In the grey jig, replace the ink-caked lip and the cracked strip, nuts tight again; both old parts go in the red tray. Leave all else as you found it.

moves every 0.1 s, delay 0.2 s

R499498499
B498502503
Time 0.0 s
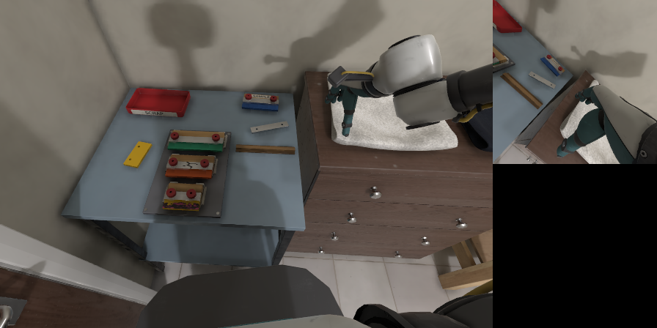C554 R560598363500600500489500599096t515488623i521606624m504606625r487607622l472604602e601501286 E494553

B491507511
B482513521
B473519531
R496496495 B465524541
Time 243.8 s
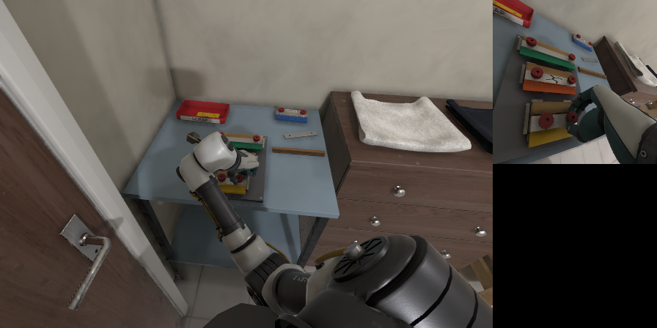C545 R500635373499600501569500573018t515529624i524562625m505562625r490542556l478542551e519626292 E461544

R499499499499468499500t500497500i500504500m500504500
R500499498500450500500t500494500i500509500m500508500r500499502l500500501
R500498498500444500500t500493500i500507500m500508500r500499504l500500502
R500498498500445500500t500497500m501505500l501498505
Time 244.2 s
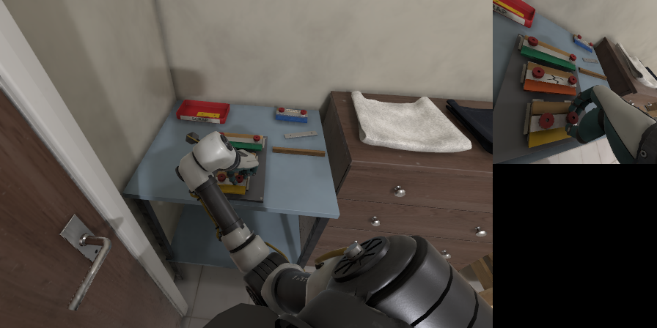C545 R500635373500600500553500585025t515526624i524566625m505566625r490541556l478541552e519626292 E461544

R499499499500448500500r500500506l501499504
R498499499500450501500l500500503
R498498498500450501500l500500502
R499498498499450500500r500500502
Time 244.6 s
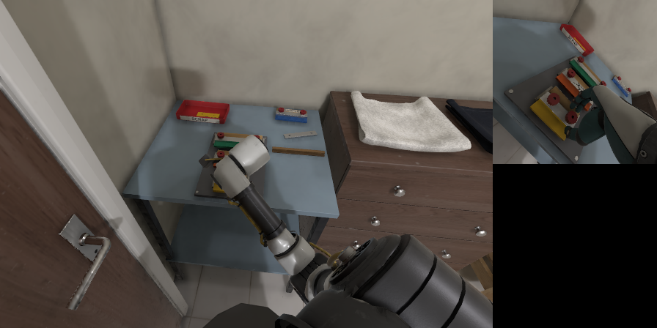C545 R499635373501600500477500597036t515521624i524572625m506572625r490540563l478540556e543627293 E461544

R499499498499451500500r500500502l501500501
R499499498499452501500l501500501
R499498499499452501500
R499497500499452501500l500500501
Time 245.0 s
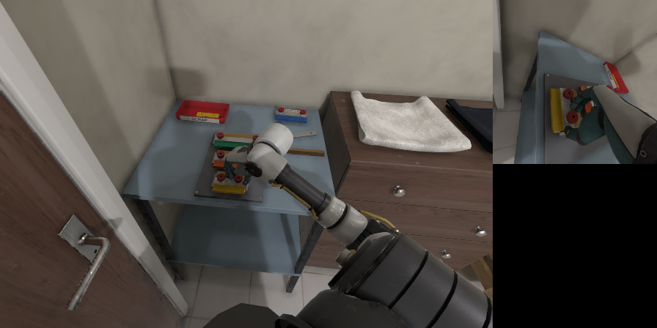C545 R499635372501600500418501557035t515522624i524572625m506572625r490540566l478540558e572612304 E461544

R499498500499451501500t500508500i500492500m500492500
R499498500499449501500t500512500i500489500m500489500
R499497499500453501500t500501500i499499500m499500500
R499497499500471500500t501506499i499497499m500498499r500500499l500500499
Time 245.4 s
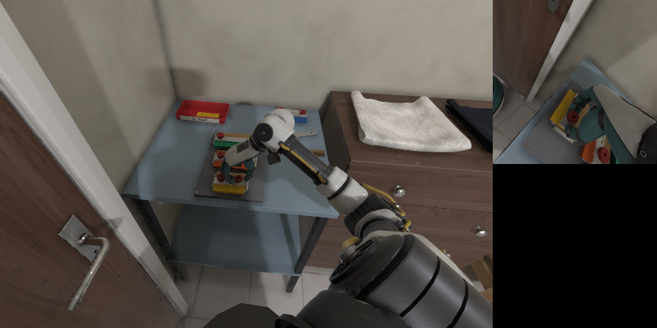C545 R499635372500600500401500489027t515526624i524567626m506568625r490540566l478540559e571603315 E461544

R499498499500489500500t501513496i499494498m500495498r500500497l500500498
R500498498t502520494i499490497m500491497l501500497
Rt501516495i499493498m500495498r500500497
Rt501512496i499494498m500497498r500500497l501501498
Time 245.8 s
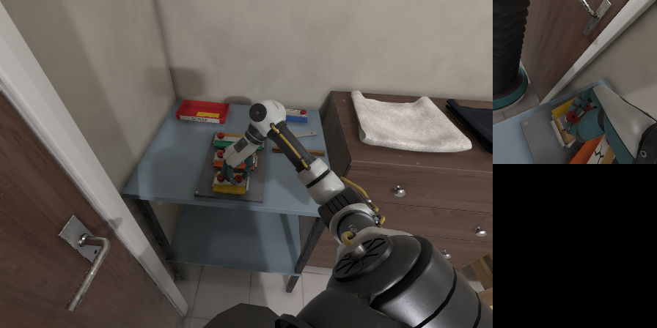C545 R499635372500600500411500455019t515530624i524564625m506564624r490540564l478540558e559605320 E461544

Rt500510497m500497499r500500497l500500498
R500498499500503500500r500500497l500500498
R500498499500522499500r500500497l500500498
R500499499500542499500t501511497i499495499l500501498
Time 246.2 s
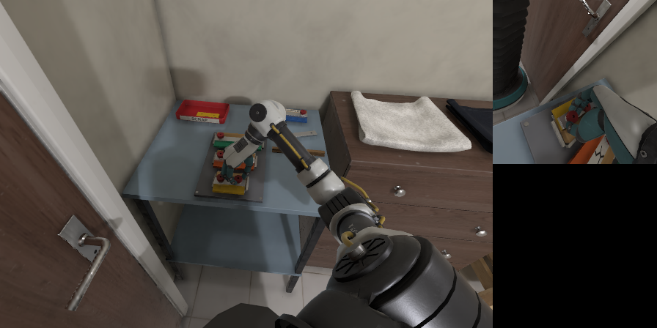C545 R499635372500600500411500455019t516530624i524564625m506564624r490540561l479540555e559605320 E461544

R500498498500550500500
R500498498501548501500r500501498l500501498
R499498499501547500500t502512497i499493498m499495498
R498499499500548500500t503514496i499492498m499494498r500501499
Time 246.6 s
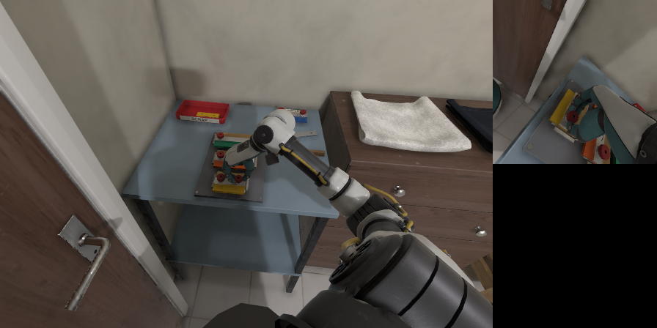C545 R499635372501600500401501512019t514531624i524564625m506564624r490540558l478541553e572603314 E461544

R498499500500549500500t503516495i499491497m500493497r500502499
R499499500500549500500
R499498500500549500500t503518494i498490497m500492497
R499499500500549499500r499501499
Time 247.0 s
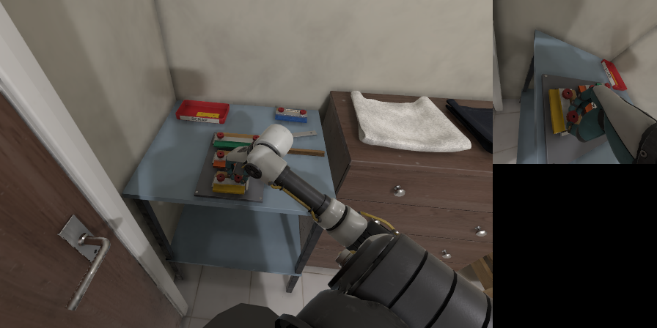C545 R499635372500600500433500574018t515531624i524563625m506564624r490542556l478541551e571612304 E461544

R499499499500550499500
R499500499499552499500
R499500499499555499500
R499499499499555499500
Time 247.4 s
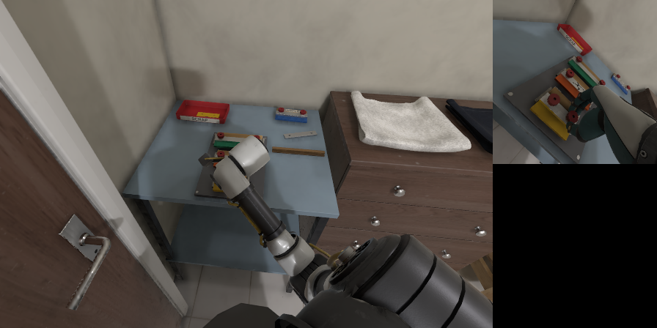C545 R499635373499600501499499600018t515530624i524563625m506563624r490543556l478541551e543627292 E461544

R499499499499552499500t503518495m500494498
R499498499499540499500t501509498i499496499m500497499
R499498499499521499500t501500500i500501500m500501500
R499499499499493499500t501498500i500503500m500502500
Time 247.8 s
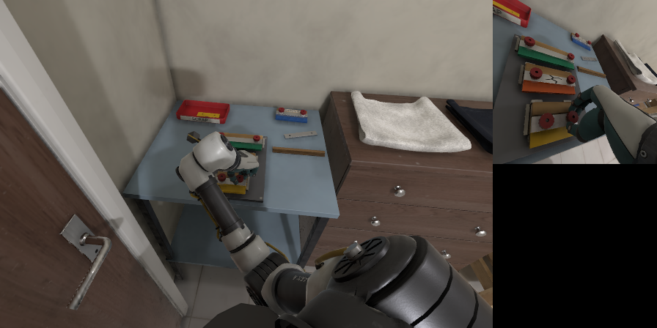C545 R500635373499600501569500572018t514530624i524563625m506563624r490543556l478541551e519626292 E461544

R499499499499465499500t501496500i500505500m500504500
R500498498500449500500t501494500i500507500m500507500r500498502l500499502
R500498498500444500500t500494500r500499504l500499503
R499498498500445500500t500497500m500504501r501497505
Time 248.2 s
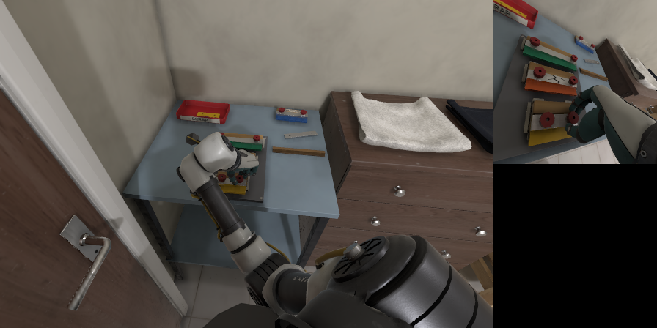C545 R500635373500600500551500586026t515526624i524567625m506566624r490543556l478541551e519626292 E461544

R499499499500448500500r500499506l501499505
R499499499500451500500i500501500r500500504
R498499498499451500500r500501503l501499504
R498499497499451501500r500500502l500500502
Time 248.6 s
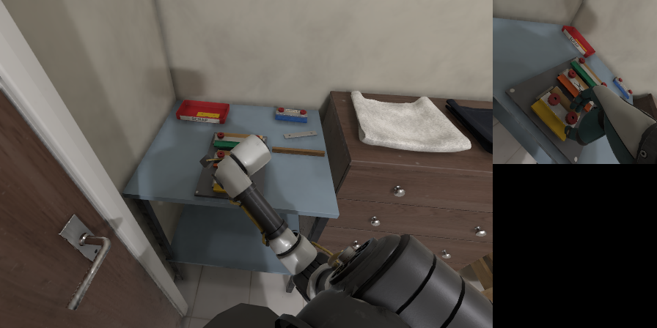C545 R499635373501600501475500597035t515522624i524571625m506572625r490540562l478540556e544627293 E461544

R499499498499450501500r500500502
R500499498499451501500l500500501
R500498499499451501500r500500501
R499498500499452501500
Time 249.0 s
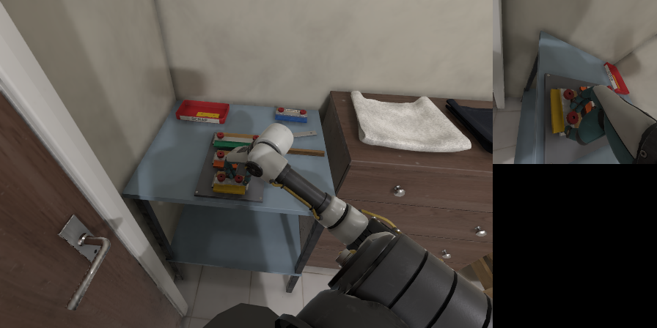C545 R499635372501600501417501556035t515522624i524572625m506572625r490541565l478539559e572611305 E461544

R499498500499452500500t500509500i500492500m500490500
R499498500500450500500t500512500i500489500m500488500
R499497499500454501500t500502500i500497500m500499499
R499497499499472501500t501506498i500499499m500498498r500500499l500500499
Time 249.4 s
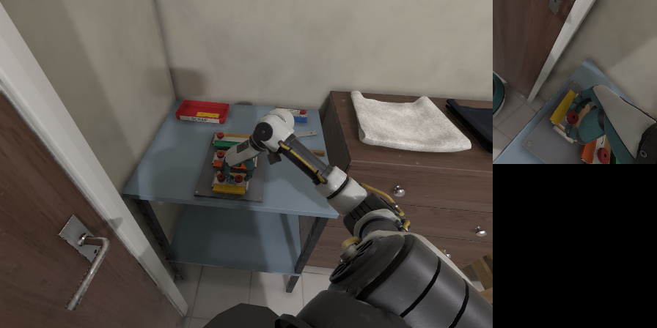C545 R499635372501600500401501488026t515526624i524567625m506566626r490541566l478539559e571604315 E461544

R499498499499490500500t501514496i499496498m500495497r500500497l501500497
Rt501519494i499492498m500491497
Rt500512497i499495499m500495499r500500497l501501497
Rr500500497
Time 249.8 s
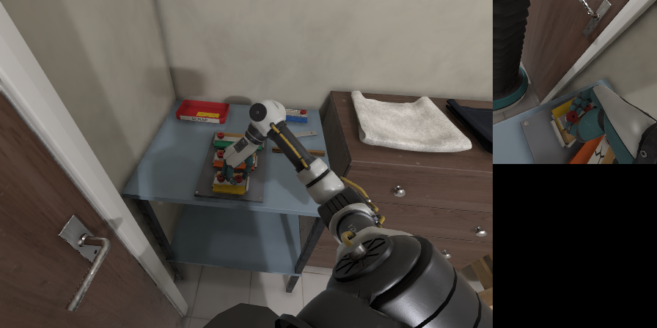C545 R499635372500600500411500454019t516530624i524564624m506564624r490541564l479539558e559605320 E461544

Rl500500498
R500498499500509500500r500500497l500500498
R500499499501529499500l500500498
R500499498501545499500
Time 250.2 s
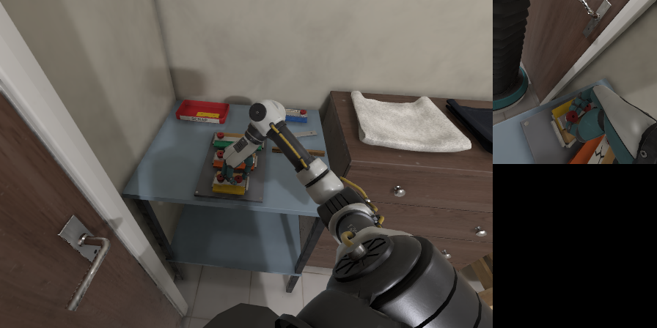C545 R499635372500600500410500456019t516530624i523564625m506564625r490540561l479540555e558605320 E461544

R500498498500549500500m500495498r500501498l500501498
R500498499500548501500t502514495i499494498m499493497r500501498
R499499499501548500500t503516495i499493498m499492497
R498499499501548500500t503517495r499501499l500501499
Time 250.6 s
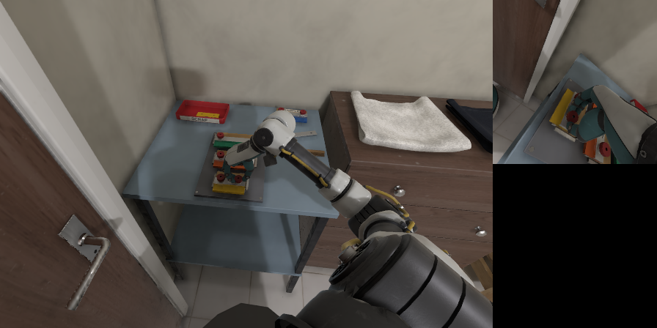C545 R499635372501600499402501517019t514530624i524564625m506564625r490541558l479541552e573603314 E461544

R498498499501549500500m500492497
R499498500500549500500r500501499
R499499500500550500500
R499499500500549499500
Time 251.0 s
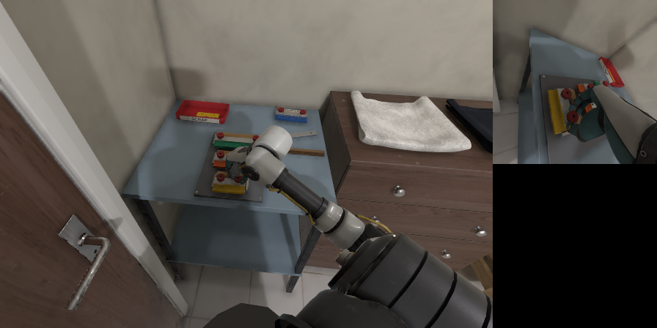C545 R499635372500600500437500577018t515531624i524564625m506564625r490542557l478542551e570614303 E461544

R499499500499549499500
R499499500499552499500
R499500500499555498500
R499499499499554498500
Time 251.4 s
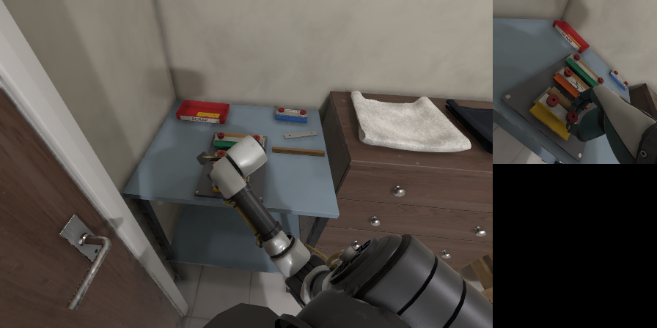C545 R499635373498600500505500600018t515531624i524564625m506563625r490542556l478542551e541628292 E461544

R499499499500550499500t502514496i499495499m500494498
R500499499500534499500t501505498i500498499m500498499
R500498499t500499500i500501500m500501500
R500498499499484499500t501498500i500504500m500503500
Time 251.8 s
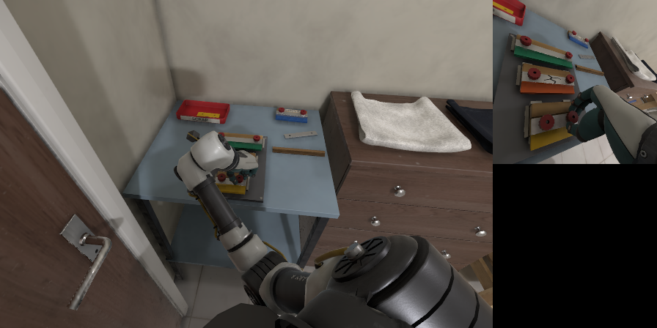C545 R500635373499600501572500569018t515530624i524563625m506563625r490542556l478542551e517625293 E461544

R499498499499459500500t501496500i500506500m500505500
R500499499500447500500t501494500i500506500m500507500r500498503l500500502
R500499498500444500500t500494500i500504501r500498506l500499503
R499498498500445500500t500497500r500500505l500499503
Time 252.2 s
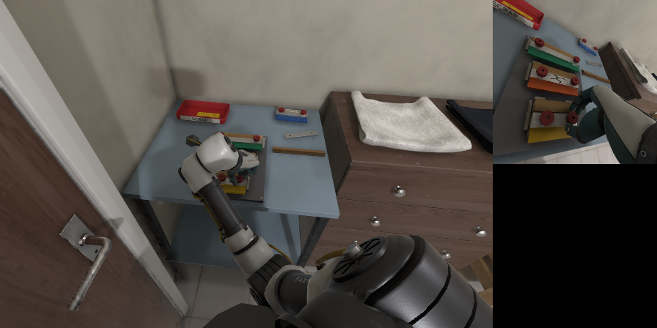C545 R500635373500600500546500589027t515526624i524568624m506567625r490542556l478542551e520627291 E461544

R499498499500446500500r500500503l501498505
R499499498500448500500i500501500r500500502
R499499498499450501500r500500502l500500503
R498498498499450501500r500500502l500500502
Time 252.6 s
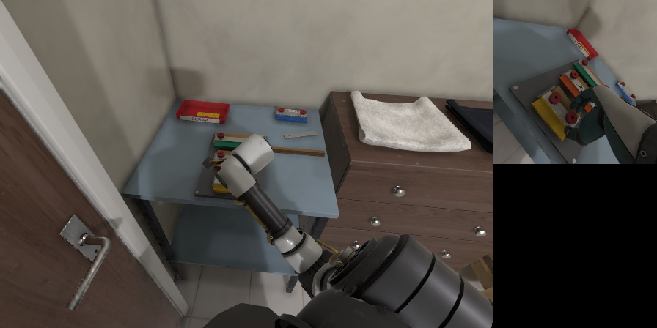C545 R499635373501600501469500595035t515521624i524571626m506571625r490541562l479540556e547626294 E461544

R499498498499451501500r500500502
R499499499499452501500
R499498500499452501500r500500502
R499498500500453501500t500502500i500498500m500499500
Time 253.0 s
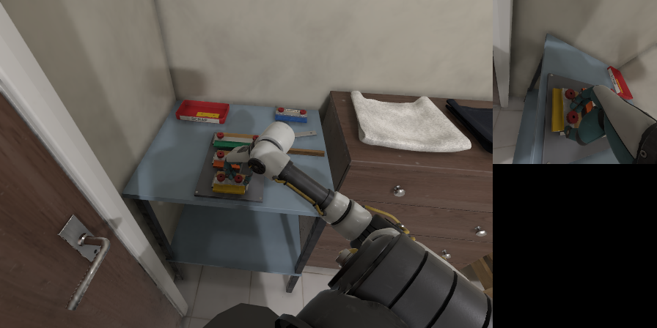C545 R499636372501600500413501549035t515521624i524572625m506572625r490541565l478540559e574609306 E461544

R499498500500451500500t500511500i500488500m500489500
R499498499499448500500t500511500
R499497499499460501500t500505499i499498499m500498499r500500499
R499497498500481501500t501511497i499496498m500497498r500500497l500500498
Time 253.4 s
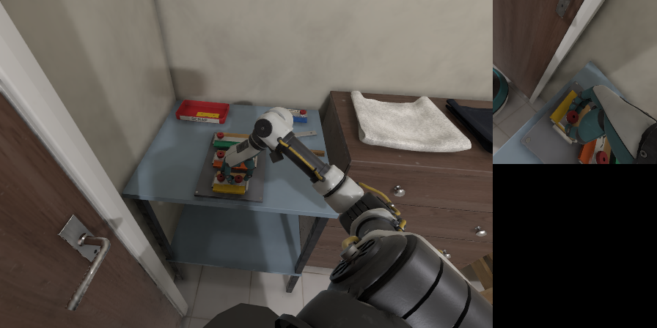C545 R499636373501600501402501479023t515527624i524565626m506565625r490541566l479540559e569604316 E461544

Rt501519494i499492497m500494497
Rr500500497l501500497
Ri498490497m500492497r500500497
R499498499l501501498
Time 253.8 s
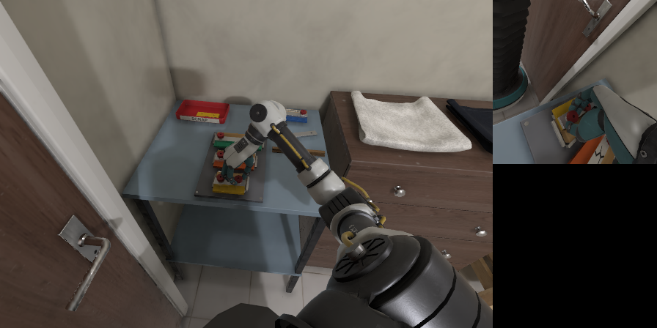C545 R499635372499600500411500454018t516531624i524564625m506564624r490541564l478540557e559605320 E461544

Rt500517494r500500497l500501498
R500498499500510499500i499490497l500500498
R500499500500531499500r499500497l500500498
R500499499500547500500
